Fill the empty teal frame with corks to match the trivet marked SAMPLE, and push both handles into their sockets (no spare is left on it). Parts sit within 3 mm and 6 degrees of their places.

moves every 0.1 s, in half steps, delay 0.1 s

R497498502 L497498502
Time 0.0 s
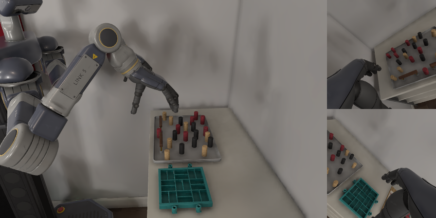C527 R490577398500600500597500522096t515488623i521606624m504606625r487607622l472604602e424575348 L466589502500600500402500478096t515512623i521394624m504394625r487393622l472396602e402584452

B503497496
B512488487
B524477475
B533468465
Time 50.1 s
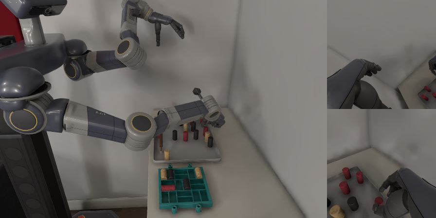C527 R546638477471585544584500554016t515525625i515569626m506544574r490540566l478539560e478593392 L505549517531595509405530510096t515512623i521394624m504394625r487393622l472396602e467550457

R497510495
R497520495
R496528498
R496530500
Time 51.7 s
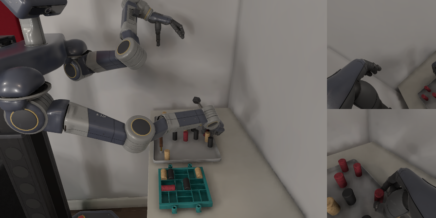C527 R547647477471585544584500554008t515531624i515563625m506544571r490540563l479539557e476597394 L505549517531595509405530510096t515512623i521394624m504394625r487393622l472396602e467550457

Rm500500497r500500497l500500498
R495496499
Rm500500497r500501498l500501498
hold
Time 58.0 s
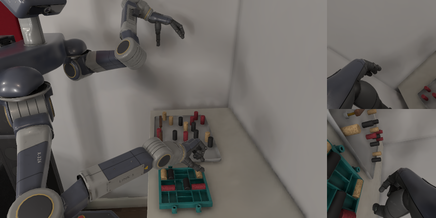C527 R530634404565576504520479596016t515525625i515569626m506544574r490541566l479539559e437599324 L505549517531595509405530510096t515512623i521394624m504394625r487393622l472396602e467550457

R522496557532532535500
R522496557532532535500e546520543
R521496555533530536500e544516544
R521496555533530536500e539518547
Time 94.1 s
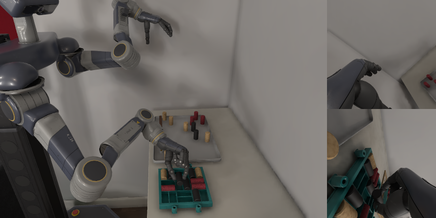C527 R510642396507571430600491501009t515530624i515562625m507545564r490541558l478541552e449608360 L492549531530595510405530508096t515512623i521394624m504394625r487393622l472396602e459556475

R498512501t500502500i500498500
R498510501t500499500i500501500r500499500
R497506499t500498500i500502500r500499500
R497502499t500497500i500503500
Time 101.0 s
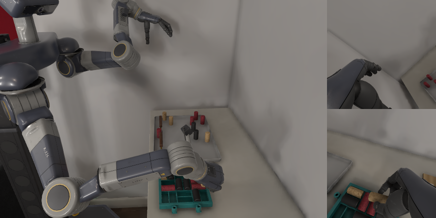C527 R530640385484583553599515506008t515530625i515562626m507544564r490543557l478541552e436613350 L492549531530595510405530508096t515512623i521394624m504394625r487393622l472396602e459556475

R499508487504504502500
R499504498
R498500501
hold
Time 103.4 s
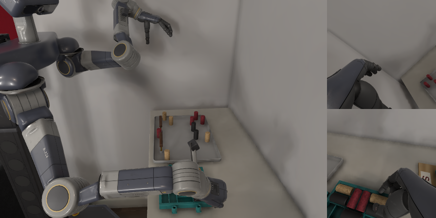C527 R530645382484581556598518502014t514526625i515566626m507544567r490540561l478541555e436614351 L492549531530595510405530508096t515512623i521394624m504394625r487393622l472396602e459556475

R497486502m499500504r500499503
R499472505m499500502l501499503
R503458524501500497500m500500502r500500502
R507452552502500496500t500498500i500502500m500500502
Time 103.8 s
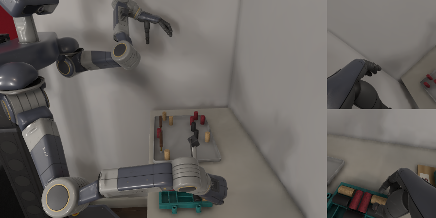C527 R531639384484581556598517502013t515527625i515567626m506543572r490539564l479539559e437613351 L492549531530595510405530508096t515512623i521394624m504394625r487393622l472396602e459556475

R514462582504500495500m500500502r500501502l500500501
R517478608505500492500e527502526
R521492622505500492500e528504532
R522496624507500491500e532506542
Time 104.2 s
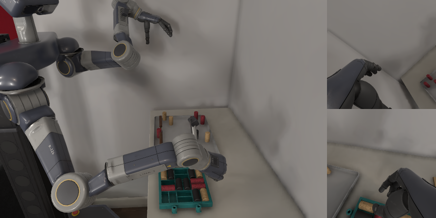C527 R534634402487580558599513503016t515525625i515568626m506543574r490540566l479539560e440613354 L492549531530595510405530508096t515512623i521394624m504394625r487393622l472396602e459556475

R520500625507500491500e533506548
R519500623508500493500e534502550
R519500623508498493500e536500553
R521500622507500491500e536496558
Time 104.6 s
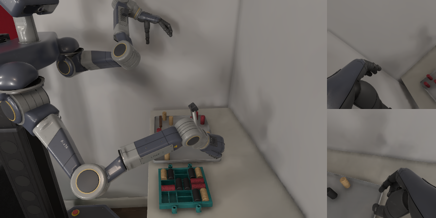C527 R540634433491577563600508505016t515525625i515568626m506543574r490540566l479539560e449614367 L492549531530595510405530508096t515512623i521394624m504394625r487393622l472396602e459556475

R521502622507500491500e536494562
R521506618507500491500e533492564
R517510599505500492500
R511512575503500494500
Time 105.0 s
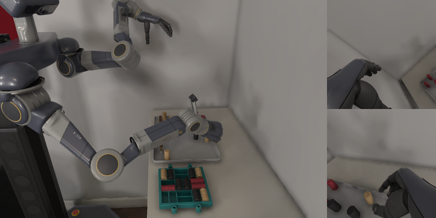C527 R545636459495575566600502506016t515525625i515568626m506543574r490540566l479539560e456612380 L492549531530595510405530508096t515512623i521394624m504394625r487393622l472396602e459556475

R505512541
R501508513
R498504501
hold
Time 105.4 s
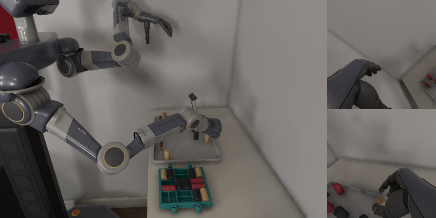C527 R546638465496575566600500505016t515525625i515568626m506543574r490540566l479539560e458612384 L492549531530595510405530508096t515512623i521394624m504394625r487393622l472396602e459556475

R497498499
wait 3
R496498498
R498498497
hold
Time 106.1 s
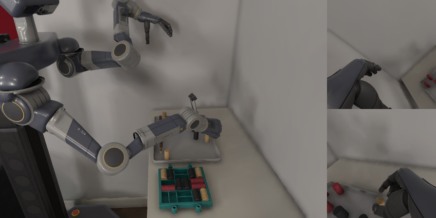C527 R546638464496575566600500505016t515525625i515568626m506543574r490540566l479539560e457612384 L492549531530595510405530508096t515512623i521394624m504394625r487393622l472396602e459556475

R497498499
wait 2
R496514500502500499500
R497530502
R498534501
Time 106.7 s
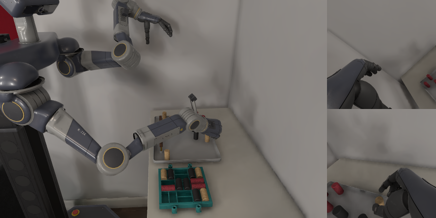C527 R546639464496574567600500505016t515525625i515568626m506543574r490540566l479539560e457613384 L492549531530595510405530508096t515512623i521394624m504394625r487393622l472396602e459556475

R497530499
R497520499
R497512499t500506500i500494500
R497506499500500500500i500493500
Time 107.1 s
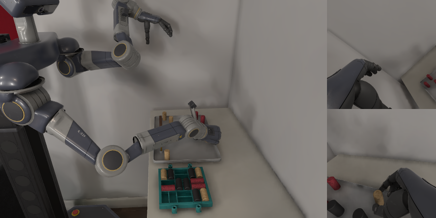C527 R546646464496574567600500505016t515525625i515568626m506543574r490540566l479539560e455616385 L492549531530595510405530508096t515512623i521394624m504394625r487393622l472396602e459556475

R497502502t500506500i500493500
R497500502t500505500i500494500
Rt500504499i500494498
R497500499t500508497i501490496m500500497r500500497l500500497
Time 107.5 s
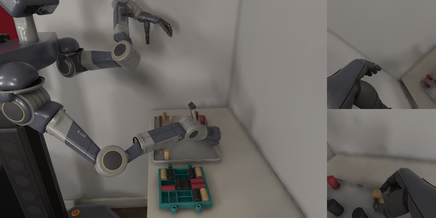C527 R546647464496574567600500505008t515530625i515563627m506543574r490540566l479539560e455616385 L492549531530595510405530508096t515512623i521394624m504394625r487393622l472396602e459556475

Rl501500497
Rt501511497i502491498m500500497r500500497
Ri501491498m500500497r500500497l501501498
R497496499t501510498m500500497l500500498
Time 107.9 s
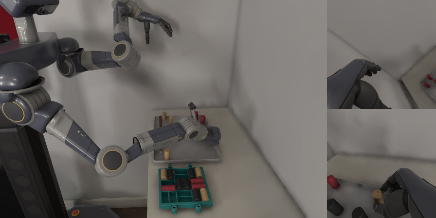C527 R546647464496574567600500505008t515530624i516562626m506543571r490540563l479539557e455616385 L492549531530595510405530508096t515512623i521394624m504394625r487393622l472396602e459556475

R497486499m500500497r500500497l500500498
R495474496497500499500m500500497r500500497l500500498
R486464480488500500500e507482477
R472460461479500500500m500500497r500501498l500501498
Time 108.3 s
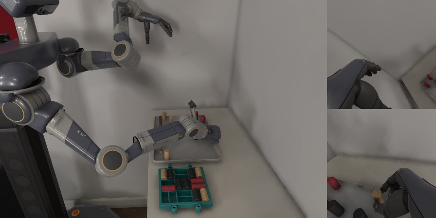C527 R545644463496575566600500505008t515530625i515562626m506544567r490540559l479540554e456614383 L492549531530595510405530508096t515512623i521394624m504394625r487393622l472396602e459556475

R457466435465498500500
R443478415452496501500
R437488405444496500500m500501499r500502499e494474443
R435494401443498501500e494472446
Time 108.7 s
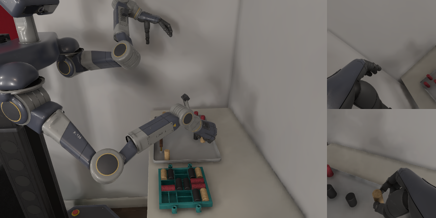C527 R537638450496589546600501506008t515530625i515562626m506544565r490541558l478541552e455612374 L492549531530595510405530508096t515512623i521394624m504394625r487393622l472396602e459556475

R435498401441498502500e492472451
R435498401441496502500e491472454
R435498401440496500500e489474458
R435500401440496500500e487472459
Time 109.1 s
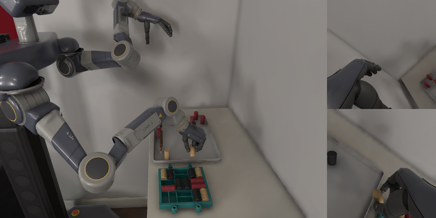C527 R522638424496600499600504506008t515530625i515562626m507545564r490542557l478541552e451605360 L492549531530595510405530508096t515512623i521394624m504394625r487393622l472396602e459556475

R433502402443498501500e486472460
R433504402441498502500e486470460
R435506401441498502500
R439510404444498503500
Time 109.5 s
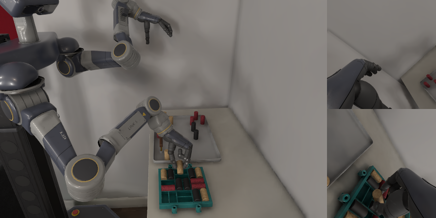C527 R509638403497592462600506506008t515530625i515562626m507545564r490542557l478541552e448601352 L492549531530595510405530508096t515512623i521394624m504394625r487393622l472396602e459556475

R448516419453498502500
R458518441463498501500
R475514466478498502500
R490510487
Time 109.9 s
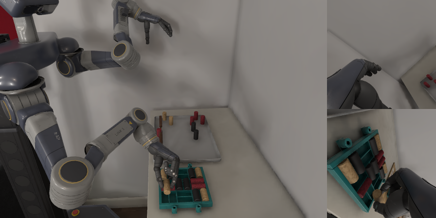C527 R498641383497572431600508505008t515530625i515562626m507545564r490542557l478541552e443598345 L492549531530595510405530508096t515512623i521394624m504394625r487393622l472396602e459556475

hold
R498502501498500501500
hold
hold
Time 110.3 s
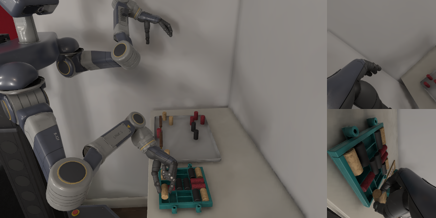C527 R497642382497570429599509505008t515530625i515562626m507545564r490542557l478541552e443598345 L492549531530595510405530508096t515512623i521394624m504394625r487393622l472396602e459556475

hold
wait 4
R499508503502500499500e503498501
R501518502t501508498i501493498
R500518500502500499500t500503500i500498500
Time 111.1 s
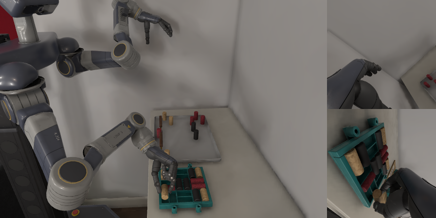C527 R498644383497571429599509505008t515530625i515562626m507545564r490542557l478541552e443598345 L492549531530595510405530508096t515512623i521394624m504394625r487393622l472396602e459556475

R498512501t500499500i500501500
R498506501t500498500i500502500
R498502501t500497499i500503499
Rt500497500
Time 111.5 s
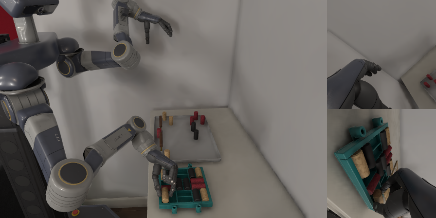C527 R498646383497571430600509505011t515528625i515563626m507545564r490542557l478541552e442599345 L492549531530595510405530508096t515512623i521394624m504394625r487393622l472396602e459556475

Rt500499500i499503500m500500502r500499501l500500501
Rt500501500m500498504r500499502l501498503
Ri500500499m500498505r500498506
R498496501i500499500m500500503l501498503
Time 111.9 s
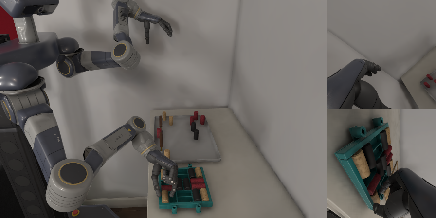C527 R498646383497571430600508505013t515527625i515567626m507543567r490541559l479539554e442599345 L492549531530595510405530508096t515512623i521394624m504394625r487393622l472396602e459556475

R498484501m500500502r500499504l500500502
R500466504502500499500t500501500i500499500m500500502l500500502
R506450522509502499500r500500502l500500502
R514444543520504498500t500498500i500502500m500500502
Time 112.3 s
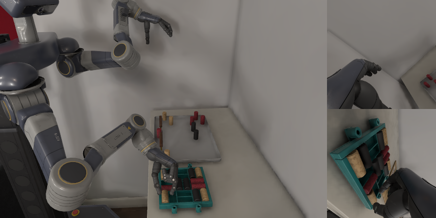C527 R498642383497572431600508505012t515528624i515566626m507543570r491540564l479539557e444597346 L492549531530595510405530508096t515512623i521394624m504394625r487393622l472396602e459556475

R528456572532508495500t500497500m500500502r500500502l500500502e534500534
R539472593543510494500i500502500m500500502e538512549
R545486604547510493500m500500502l500501501e534522554
R544494606549510492500e529524553
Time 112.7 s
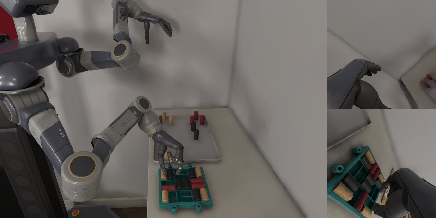C527 R505634401497588453600504500015t515525624i515568626m507542572r491540566l479538559e451600355 L492549531530595510405530508096t515512623i521394624m504394625r487393622l472396602e459556475

R542496607549510492500m499501502
R541496606549510492500
R543498605549510492500
R543498605551510491500e512522548
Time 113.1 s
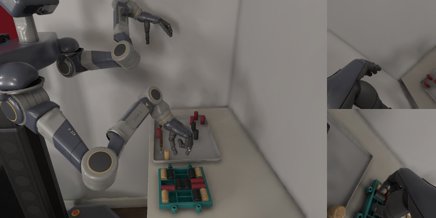C527 R515634426499599488600500493016t515525624i515569626m506543574r491540566l479539559e456606368 L492549531530595510405530508096t515512623i521394624m504394625r487393622l472396602e459556475

R543500605551510491500e509520546
R543502605549510492500e506524550
R543506605549510492500e503526552
R541508601549510492500e499526549
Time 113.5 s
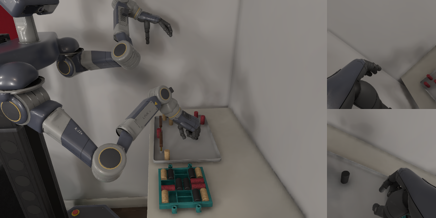C527 R524634448503598521599500486016t515525624i515569626m506543574r491540566l479539559e457609376 L492549531530595510405530508096t515512623i521394624m504394625r487393622l472396602e459556475

R534512585542508492500e495524542
R525516562531506493500e494520534
R513514534519504496500e495512519
R503510512
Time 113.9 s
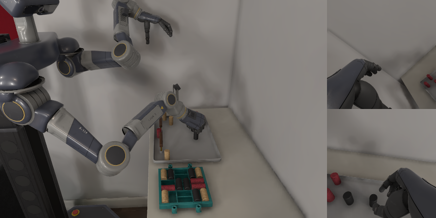C527 R533637469509586550598501480016t515525624i515569626m506543574r491540566l479539559e457614386 L492549532530595510405530508096t515512623i521394624m504394625r487393622l472396602e459556475

R499504503
R500500500501500497500
R499498498
hold
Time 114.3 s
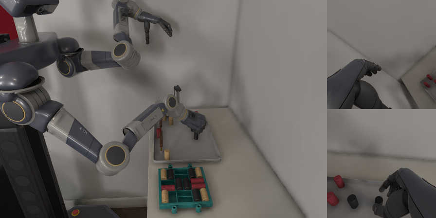C527 R533638470511585552598500479016t515525624i515569626m506543574r491540566l479539559e456614386 L492549531530595510405530508096t515512623i521394624m504394625r487393622l472396602e459556475

hold
hold
hold
R496498498
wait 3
R499516498
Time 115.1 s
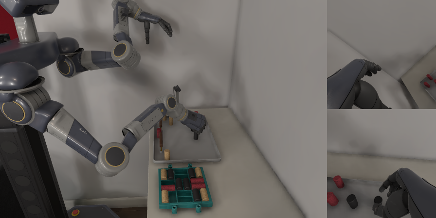C527 R533638470511585552598500479016t515525624i515569626m506543574r491540566l479539559e456615386 L492549531530595510405530508096t515512623i521394624m504394625r487393622l472396602e459556475

R499532498
R497534499
R498530501
R498522501
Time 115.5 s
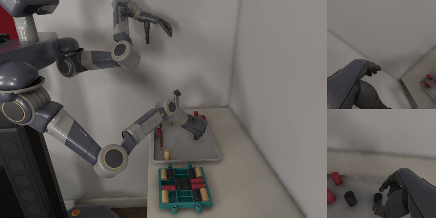C527 R533643469511585552598500479016t515525624i515569626m506543574r491540566l479539559e455617386 L492549531530595510405530508096t515512623i521394624m504394625r487393622l472396602e459556475

R497512499t500504500i500495500
R497506499t500505500i500494500
Rt500505500i500494500
Rt500504500i500494500
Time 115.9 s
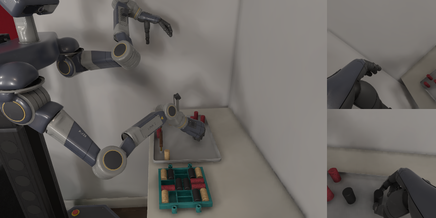C527 R533647469511585552598500479010t515529624i515565626m506543574r491540566l479539559e453618387 L492549531530595510405530508096t515512623i521394624m504394625r487393622l472396602e459556475

R497500499t501500500i500498500
Rt501504499i501494498m500500499r499500499l500500499
Rt500507498i501492497m500500497r500500497l501500497
Ri501493498r500500497
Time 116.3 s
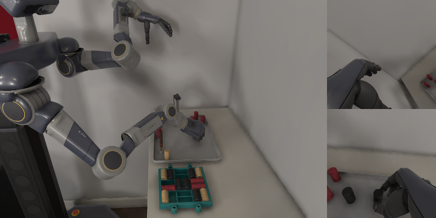C527 R533647469511585552598500479009t515529625i515562626m506543574r490540566l478539559e453618387 L492549531530595510405530508096t515512623i521394624m504394625r487393622l472396602e459556475

Rt500509498i501493498m500500497r500500497l501500497
R500496500m500500497r500500497l500500498
R499486498m500500497r500500497l500500498
R495474496498500501500
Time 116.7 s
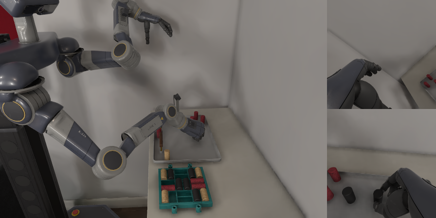C527 R533647469511585552598500479008t515530624i515562625m506544570r490540561l479539555e454618387 L492549531530595510405530508096t515512623i521394624m504394625r487393622l472396602e459556475

R491464480489498502500m500500497r500501498l500501498e516478488
R485458458479494503500e519468477
R476466431465492507500m500500497r500501498l500501498e517466469
R468478410451490508500e515464463
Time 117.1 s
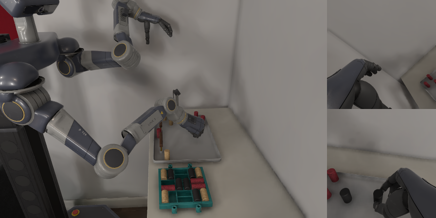C527 R532640465509589545598500481008t515530624i515562625m506544567r490541559l479540553e456614384 L492549532530595510405530508096t515512623i521394624m504394625r487393622l472396602e459556475

R462490399445486509500e512464461
R462496395443486510500m500501499r499501499e507466461
R462498395442488511500e504466460
R462500395442488511500e504466463
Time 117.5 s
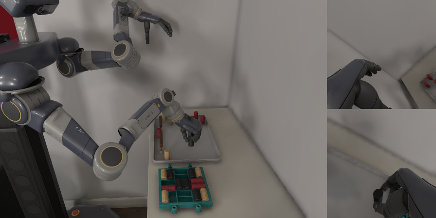C527 R524638442501600508599500490008t515530624i515562625m506544565r490541558l478541552e458607375 L492549531530595510405530508096t515512623i521394624m504394625r487393622l472396602e459555475

R460502396442486511500e498470462
R459502394442486511500e496472461
R460502393443488510500e493472460
R462504395443488510500e488474460
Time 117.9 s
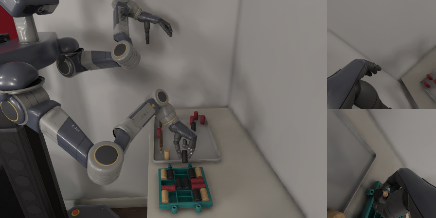C527 R514638414494591460600506499008t515530624i515562625m506545565r490542558l478541552e457599363 L492549531530595510405530508096t515512623i521394624m504394625r487393622l472396602e459556475

R460508396443488510500e486476460
R461512398446488511500e483476459
R468516414454490509500
R476516435465492507500
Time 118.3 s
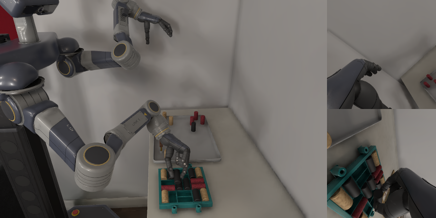C527 R507639393493570429599513504008t515530624i515562625m506545565r490542558l478541552e453595356 L492549531530595510405530508096t515512623i521394624m504394625r487393622l472396602e459556475

R484514465479496503500
R493508488
R497504499498500501500
hold
